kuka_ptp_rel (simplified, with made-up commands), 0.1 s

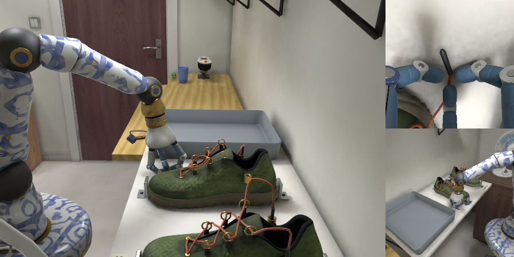R joints 16 12 54 113 -22 53 -9, 429 202 1082, 20 -1 -98, 52 85 10, 17, tips 0 -16 133, 14 8 132, -14 8 132. Torso joints 572. Base. Camera 642 -643 1567, -15 92 -37, 99 17 1

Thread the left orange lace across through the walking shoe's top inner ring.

PTP_REL {A1 0.41, A2 0.21, A3 0.32, A4 0.32, A5 -0.05, A6 -0.57, A7 -2.03}
GRIP(17.1)
